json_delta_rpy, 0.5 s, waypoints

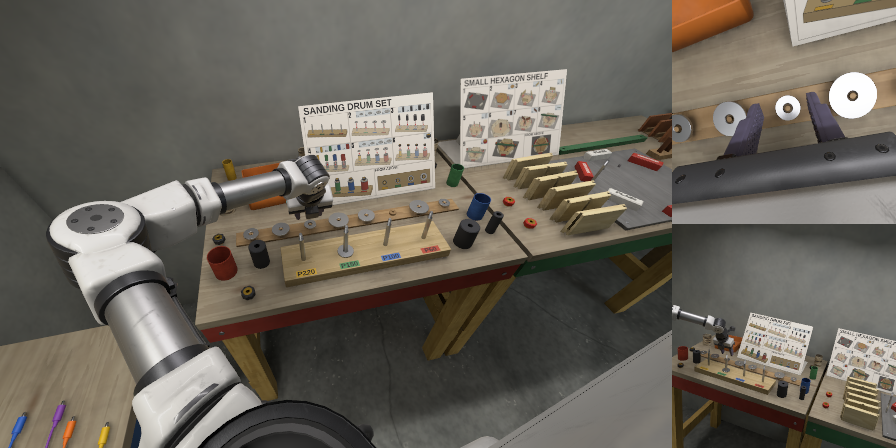R 820 -201 64, 43 -8 -90, -17 -98 0, 50. Base. Head -24 46. Camera 244 -32 629, 64 -28 -71, -40 -92 0

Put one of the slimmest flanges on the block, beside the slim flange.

{"arm": {"position": {"x": 0.7, "y": -0.2, "z": -38.1}}}
